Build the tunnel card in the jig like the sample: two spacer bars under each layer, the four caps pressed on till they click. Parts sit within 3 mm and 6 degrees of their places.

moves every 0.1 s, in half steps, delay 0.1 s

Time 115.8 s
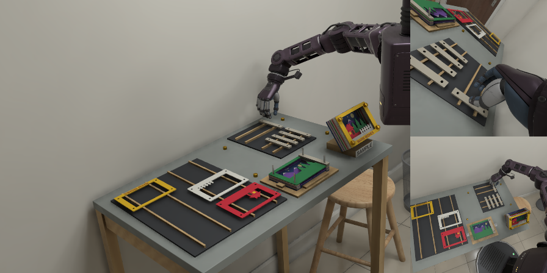C525 R541697698504600495425500434021t512523605i518556605m503556605r490557603l476559592e602628680

R502500499502502501500
hold
hold
hold
hold
R503498497
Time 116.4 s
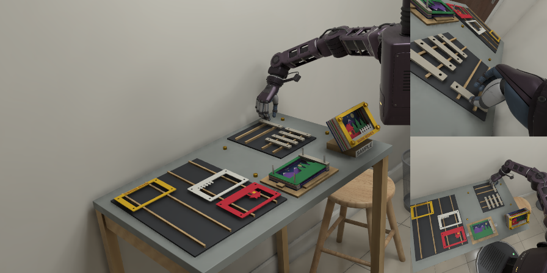C525 R540699700504600496425500434021t512523605i518556605m503556605r490557603l476559592e601629679

hold
hold
R501498496
hold
R501498498
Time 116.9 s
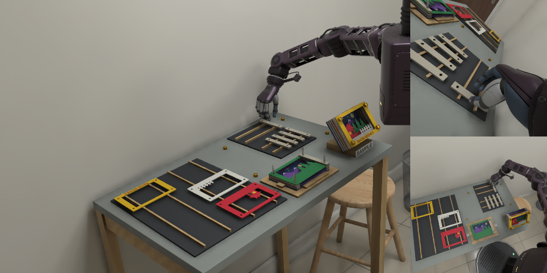C525 R541699700504600496425500434021t512523605i518556605m503556605r490557603l476559592e601629679

R504506499
R503522497
R503530497
R503530497
R503522497
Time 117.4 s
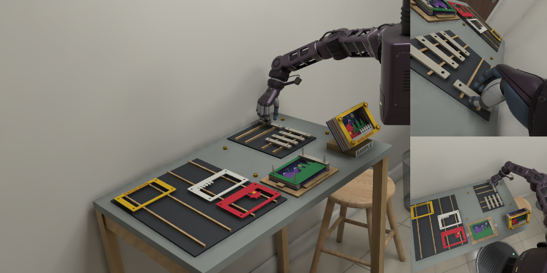C525 R541702700504600496425500434021t512523605i518556605m503556605r490557603l476559592e600631679

hold
hold
R501498498
hold
Rt500507500i500495500m500495500r500494500l501495500
hold
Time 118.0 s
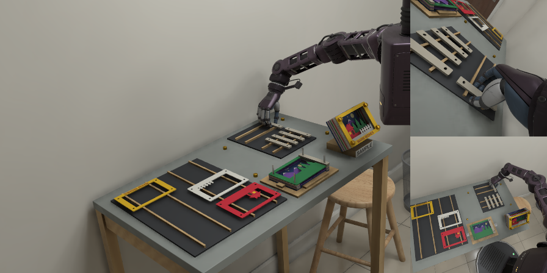C525 R541706700504600496425500434020t512523605i518556605m503556605r490556603l476558592e599634678

Rt500507500i500494500m500495500r500494499l500495500
Rt500503499i500498500m500499500r500494499l500493500
Rt501508497i500497498m500499499
Rt501513496i500495498m500498499r500499500
R499488490500498500500t500514496i500494498m500498499r500499500
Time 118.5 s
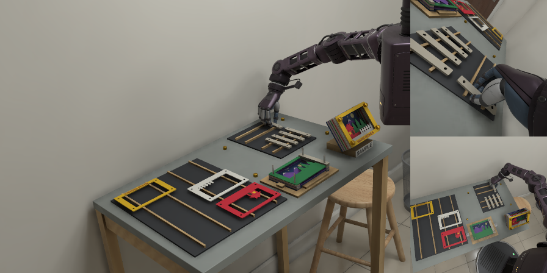C525 R541705700504600496425500434012t513527605i518553605m503552605r489549602l477549592e599634678

R499466475i499493498
R500458448500496500500t499511496
R502466418500492500500m500497499r501497499
R500478398500490500500i500492498
R498484392500490500500
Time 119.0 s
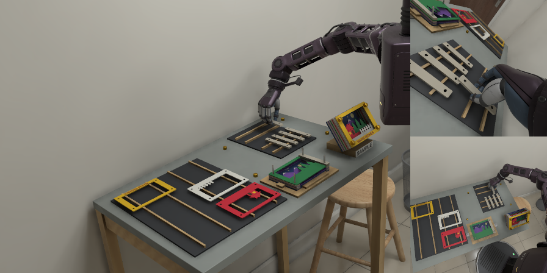C525 R541699687504600497427501431012t513528605i517553606m503552605r490550603l477548592e607627681

R498486392500488500500
R498488392498488501500
R498490392498488501500
R498490392498488501500e485490498
R498490392500488500500
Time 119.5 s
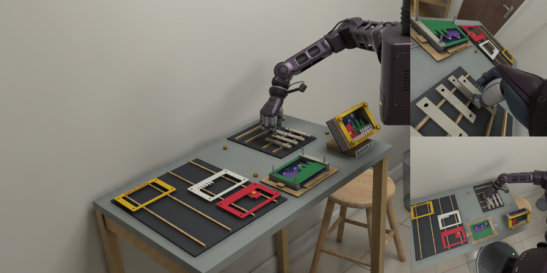C525 R540696659504600497435501424012t513528605i518552606m503552605r490550603l477548592e611624683

R498490392500488500500
R499492394499488498500
R498492392498486499500
R496490393498486501500
R497490395500488500500e445496482
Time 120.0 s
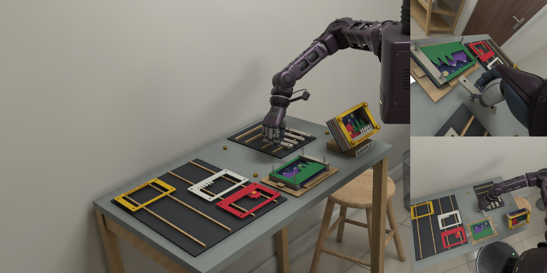C525 R540694631505600497444501417012t513528605i518552606m503552605r490550603l477548592e603623681

R499490394500488500500e437496476
R498492392500488500500e434500471
R499492394500490500500e434506467
R498490392500490500500e431502462
R499490396500490500500
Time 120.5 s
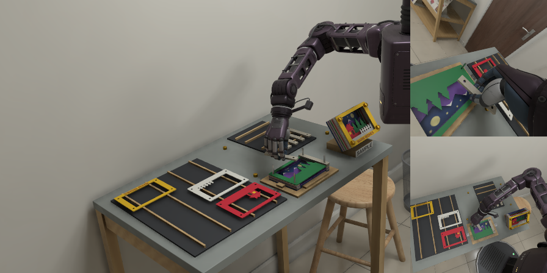C525 R539691604505600498453501412012t513528605i518552606m503552605r490550603l477548592e587623674

R499492401498492501500
R501494423498494501500t498511497r500498499
R500496465
R502498491
hold
